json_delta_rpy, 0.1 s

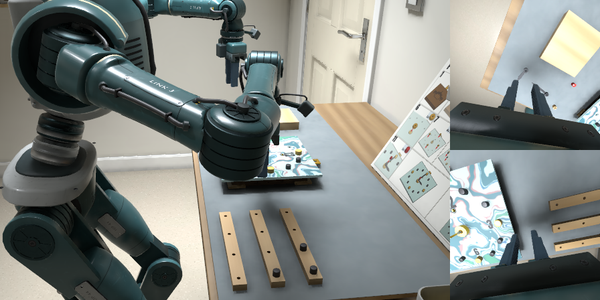R 375 -131 80, 0 1 -100, 1 -100 -1, 25. L 374 371 121, 0 0 -100, 27 -96 0, 28. Base. Camera 218 -958 498, 9 91 -41, 99 -10 0

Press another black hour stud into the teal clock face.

{"right": {"position": {"x": 4.9, "y": -23.3, "z": -1.3}}}
